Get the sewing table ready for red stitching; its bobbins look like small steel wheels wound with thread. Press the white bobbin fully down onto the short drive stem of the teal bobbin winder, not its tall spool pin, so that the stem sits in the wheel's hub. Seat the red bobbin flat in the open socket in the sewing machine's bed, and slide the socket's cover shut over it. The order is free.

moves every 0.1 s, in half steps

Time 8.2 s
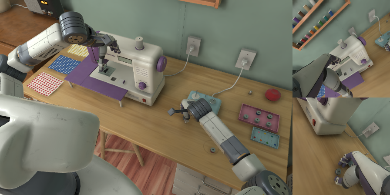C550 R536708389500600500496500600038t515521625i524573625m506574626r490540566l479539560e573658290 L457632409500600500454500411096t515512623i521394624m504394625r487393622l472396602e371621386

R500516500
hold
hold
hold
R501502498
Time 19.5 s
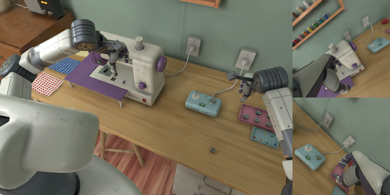C550 R588662381500600500530500595028t515525625i523569626m506569626r490540566l479539560e587635278 L471636401508600495452500412044t515495625i515417626m506456574r490460566l479461559e380625389

L593538444490504483500t500490500i500511500
L593542446490504485500t500491500i500505500e565532511
L591548445490504485500t500491500i500504500e564534507
L589552445490504485500t500502499i500503499e562540502
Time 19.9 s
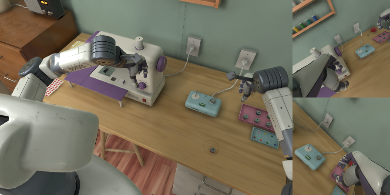C550 R588662381500600500530500595028t515525625i523569626m506569626r490540566l479539560e587635278 L490644390518598488449499414028t515484625i515426626m506456574r490460566l479461559e394631391

L589556445490504483500t500493499i501512498m500500499r500499499l500500499e563548496
L588556447490504483500t500496500i500501500m500500501r500499500l501500500e562550492
L586558448490504485500t500495500m500500501e559552489
L586562448490504485500t500495499i500501500m500500501e560554483
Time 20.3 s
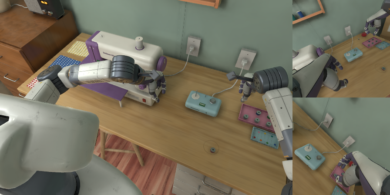C550 R588662381500600500530500595028t515525625i523569626m506569626r490540566l479539560e587635278 L508655378528594480447498415021t515479625i516430625m506456574r490459566l479461559e406641390

L586562448492504483500t500499500i500498500e558554478
L587562446492504483500e559554474
L586560448491504485500i499497500e557552472
L584562450493502488500e558550468
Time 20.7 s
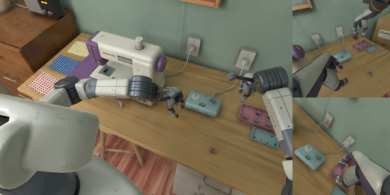C550 R588662381500600500530500595028t515525625i523569626m506569626r490540566l479539560e587635278 L523666369536590474444498417021t515478624i516429625m506456574r490459566l479461559e418651385

L584564450493502486500e555550463
L582568447491504485500e550552459
L578572448490504483500e541554455
L575576450489504480500
